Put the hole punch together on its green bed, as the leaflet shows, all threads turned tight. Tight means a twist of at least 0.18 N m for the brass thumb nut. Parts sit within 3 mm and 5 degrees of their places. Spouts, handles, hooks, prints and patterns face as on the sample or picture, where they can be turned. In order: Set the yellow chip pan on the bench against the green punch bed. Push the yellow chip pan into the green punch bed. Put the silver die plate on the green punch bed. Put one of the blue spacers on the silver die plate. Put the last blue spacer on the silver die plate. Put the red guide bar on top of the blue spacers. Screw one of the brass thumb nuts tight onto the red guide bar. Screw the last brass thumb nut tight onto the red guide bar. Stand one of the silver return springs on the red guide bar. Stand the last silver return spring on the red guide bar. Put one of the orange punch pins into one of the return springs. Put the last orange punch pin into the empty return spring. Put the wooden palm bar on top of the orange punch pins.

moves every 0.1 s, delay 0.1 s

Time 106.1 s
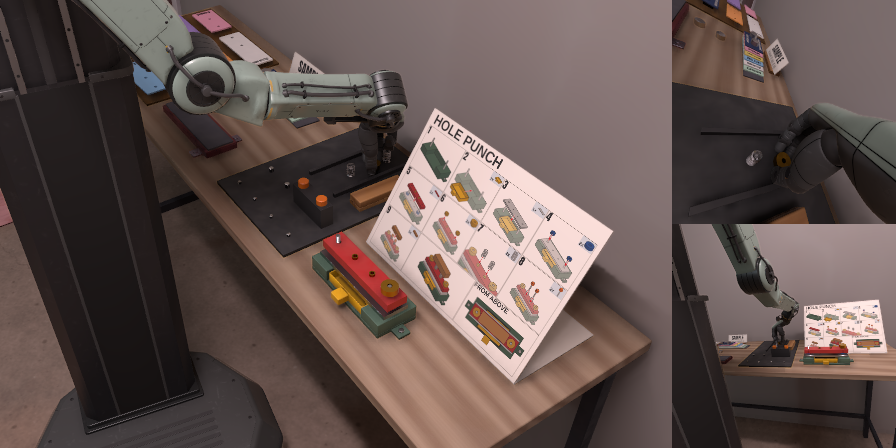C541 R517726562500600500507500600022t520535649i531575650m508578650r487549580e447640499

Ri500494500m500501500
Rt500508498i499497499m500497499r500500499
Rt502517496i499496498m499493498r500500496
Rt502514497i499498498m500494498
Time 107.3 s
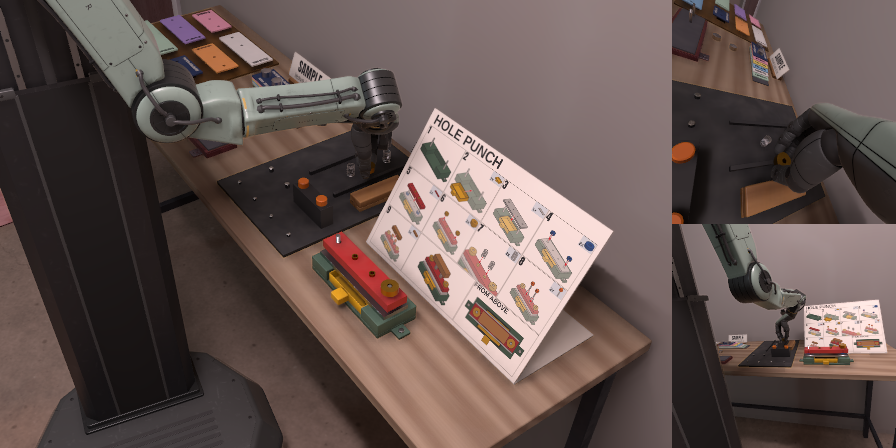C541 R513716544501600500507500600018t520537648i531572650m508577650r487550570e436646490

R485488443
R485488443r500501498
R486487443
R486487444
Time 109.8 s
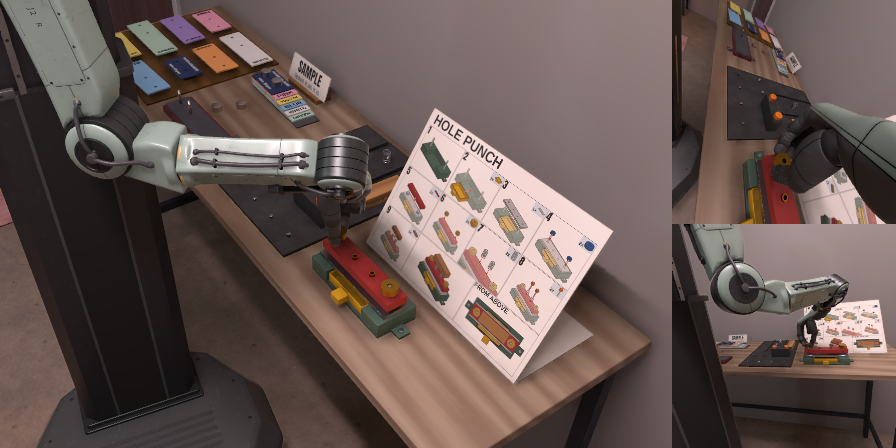C541 R499711491501600501511499599018t520537648i531572649m508576650r486551567e417652475

R499502501500532499500t500516496i498492498m500491497
R500500501500532499500t500518495
R501501501500532500500m500490496
R501501501500532499500i499491497
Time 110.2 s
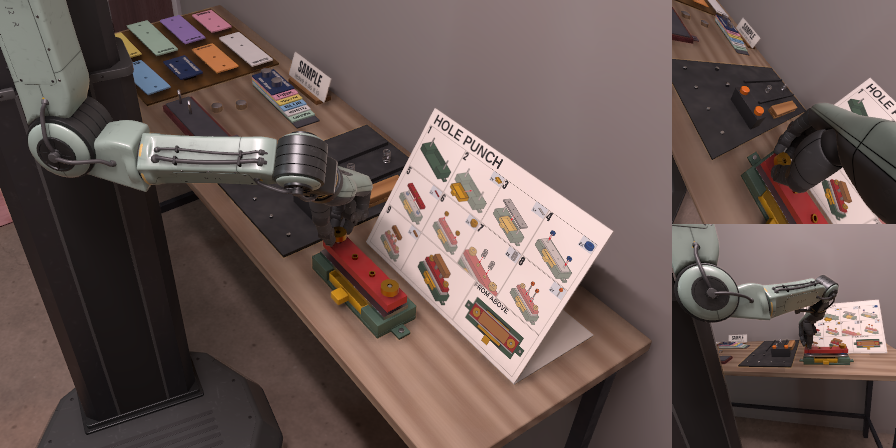C541 R499711491501600501556499583018t520537648i530572650m508577650r486551567e403653478

R501501501499531499500
R501501501499528499500
R501500500500518499500
R500500500500507499500
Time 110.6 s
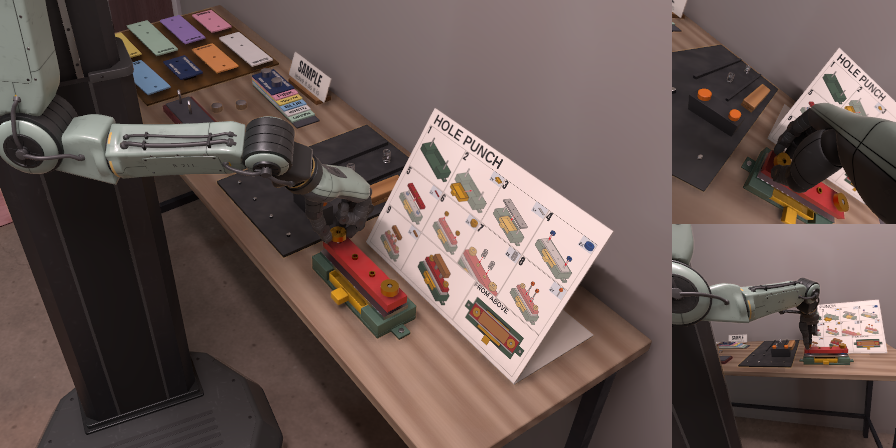C541 R499711492502600500586499551018t519537649i531572650m508577650r486551567e390653479

hold
hold
R503500499t501511497i499495499m500494498
R505500499500500501500t500502500i500499500m500499500
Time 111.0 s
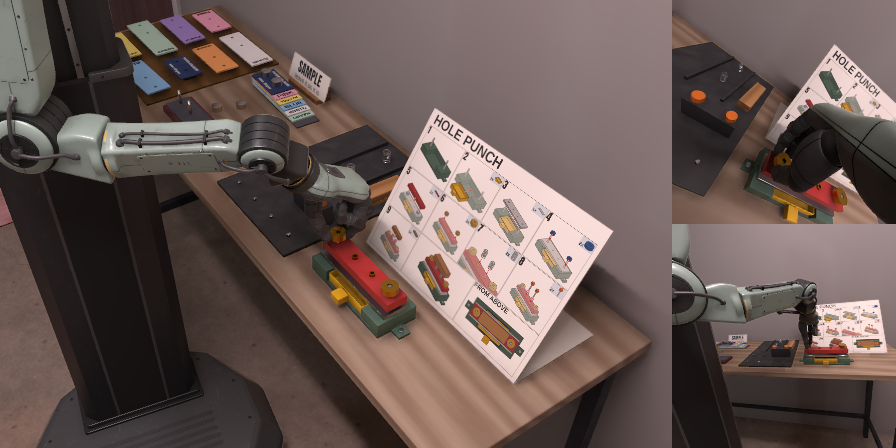C541 R499711492502600500588498548018t519537649i531572650m508576649r486551567e388652479

R505500502t499500500i500501500m500501500
R505500507500497500500t499500500
R506501517500486500500i500502500m500502500
R508501525500474500500t500504499i500502500m500502500
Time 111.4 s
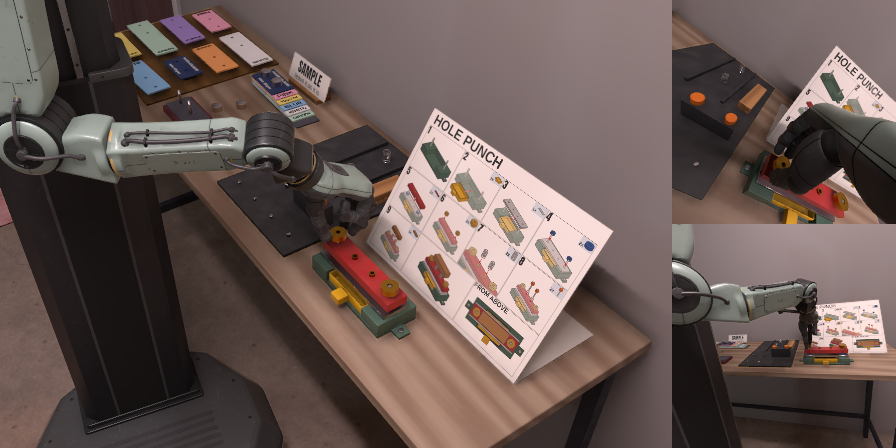C541 R500711494501600499586499552026t519529650i531572650m508577649r486551567e390653479

R512501523501468500500t500505498i500505500m500505500
R516500514501467501500t497502498i500510500m500508500r500498505
R515500501500467501500t496495498i500512500m500509500r500497507
R510500491500467501500t496492499m500506500r500498509
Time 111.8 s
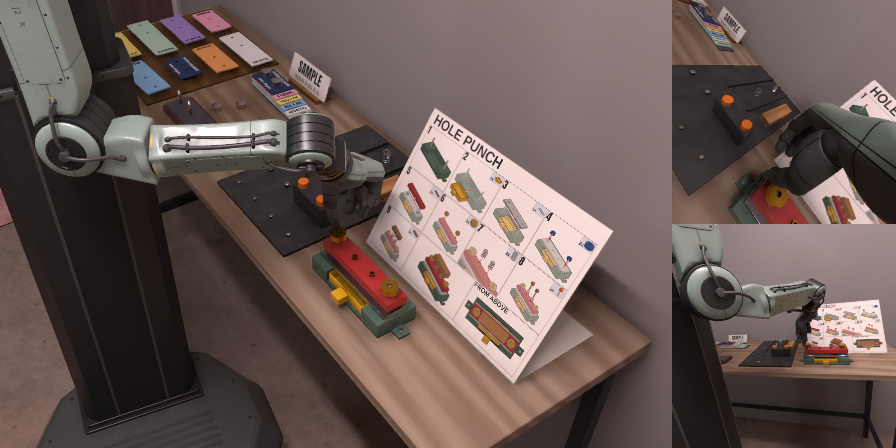C541 R505712502501600499553500585029t522533648i531580650m508584650r487550570e404653478

R500500483501473501500t496489500m500502500r500499507
R491500480501481501500t497488501r500500505
R484500484500490501500t500490501r500500503
R480500492t502493501r500500502
